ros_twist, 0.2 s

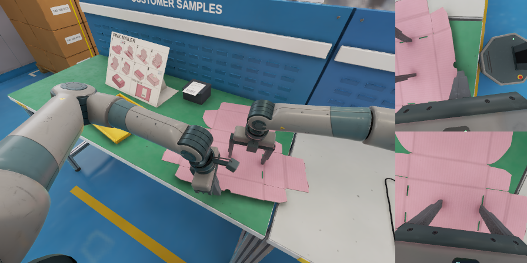R 612 -57 17, 18 0 -98, -2 -100 0, 116. L 437 31 27, 9 -26 -96, -100 1 -10, 0. Base. Head 14 45. Camera 130 21 611, 68 17 -71, 24 -97 0

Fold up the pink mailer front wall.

right_twist: {linear: {x: 0.000, y: 0.000, z: 0.000}, angular: {x: 0.00, y: 0.00, z: 0.00}}
right_gripper: {position: 0.116}
left_twist: {linear: {x: 0.019, y: -0.002, z: 0.045}, angular: {x: 0.03, y: -0.62, z: -0.05}}
left_gripper: {position: 0.000}
cmd_vel: {linear: {x: 0.000, y: 0.000}, angular: {z: 0.00}}
head: {pan: 0.00, tilt: 0.00}
